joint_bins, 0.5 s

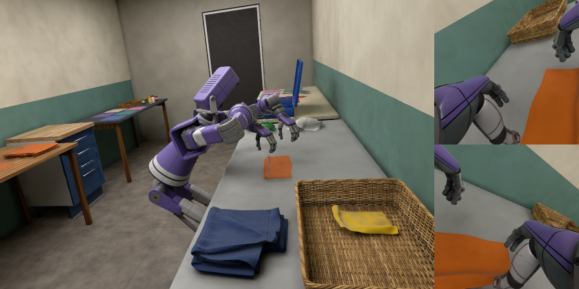R joints 145 44 -86 137 -105 107 -67, 445 -126 126, 3 3 -100, 90 -43 1, 60, tips 15 10 124, 21 84 125, 4 84 125, -13 85 122. L joints 124 37 -68 107 77 -77 33, 548 34 127, -3 -4 -100, -80 61 0, 60, tips 15 -9 124, 21 -84 125, 4 -84 125, -12 -85 121. Torso joints 255. Base. Camera 561 -1602 608, -23 93 -28, 97 20 -12

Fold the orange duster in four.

151 98 99 123 153 133 200 159 128 128 128 128 128 128 128 128 128 128 128 128 120 111 132 96 159 140 51 160 128 128 128 128 128 128 128 128 128 128 128 128 128 128 128 128
